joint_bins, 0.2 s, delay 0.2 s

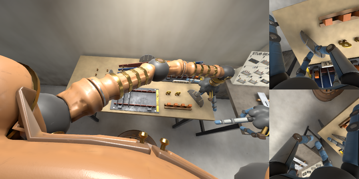R joints 106 84 -101 135 78 -86 16, 379 -517 246, 0 0 -100, 97 23 0, 14, tips 0 -17 179, 144 0 159, 0 17 179, -143 0 160. L joints -27 68 -82 44 69 -80 26, 603 -363 89, 0 0 -100, -70 72 0, 14, tips 0 17 179, 146 0 158, 0 -16 179, -146 0 158. Torso joints 482. Base. Head 17 62. Camera 97 13 868, 45 14 -88, 29 -96 0

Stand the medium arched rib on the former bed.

128 128 128 128 128 128 128 20 128 128 128 128 128 128 128 128 128 128 128 128 128 128 128 128 128 128 128 0 128 125 128 128 128 128 128 132 128 128 128 128 128 128 128 128 128 128
